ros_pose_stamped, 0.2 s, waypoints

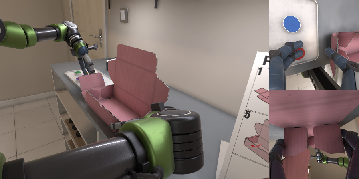R 513 -45 36, 2 85 -53, -100 2 0, 124, tips 0 -76 145, 12 61 146, -12 69 147. L 532 316 66, 19 -41 -89, -10 -91 40, 49, tips 0 34 146, 12 -32 147, -12 -32 147. Base. Camera 277 -332 313, 56 71 -42, 80 -60 5
right_pose: {position: {x: 0.5131, y: -0.0453, z: 0.0357}, orientation: {x: -0.612, y: 0.626, z: 0.338, w: 0.346}}
right_gripper: {position: 0.1238}
right_thumb: {thumb_x: 0.0000, thumb_y: -0.0761, thumb_z: 0.1450}
right_index: {index_x: 0.0115, index_y: 0.0611, index_z: 0.1456}
right_middle: {middle_x: -0.0115, middle_y: 0.0685, middle_z: 0.1470}
left_pose: {position: {x: 0.5318, y: 0.3163, z: 0.0660}, orientation: {x: 0.972, y: -0.029, z: 0.104, w: 0.209}}
left_gripper: {position: 0.0488}
left_thumb: {thumb_x: 0.0000, thumb_y: 0.0337, thumb_z: 0.1456}
left_index: {index_x: 0.0115, index_y: -0.0322, index_z: 0.1467}
left_middle: {middle_x: -0.0115, middle_y: -0.0323, middle_z: 0.1465}
base: {forward: 0.0000, left: 0.0000, turn_left: 0.000}

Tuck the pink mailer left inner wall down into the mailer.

right_pose: {position: {x: 0.5132, y: -0.0454, z: 0.0356}, orientation: {x: -0.612, y: 0.626, z: 0.338, w: 0.346}}
right_gripper: {position: 0.1089}
right_thumb: {thumb_x: 0.0000, thumb_y: -0.0732, thumb_z: 0.1466}
right_index: {index_x: 0.0115, index_y: 0.0553, index_z: 0.1476}
right_middle: {middle_x: -0.0115, middle_y: 0.0682, middle_z: 0.1470}
left_pose: {position: {x: 0.5318, y: 0.3158, z: 0.0646}, orientation: {x: 0.972, y: -0.029, z: 0.105, w: 0.208}}
left_gripper: {position: 0.0490}
left_thumb: {thumb_x: 0.0000, thumb_y: 0.0331, thumb_z: 0.1460}
left_index: {index_x: 0.0115, index_y: -0.0322, index_z: 0.1468}
left_middle: {middle_x: -0.0115, middle_y: -0.0323, middle_z: 0.1466}
base: {forward: 0.0000, left: -0.0001, turn_left: 0.000}
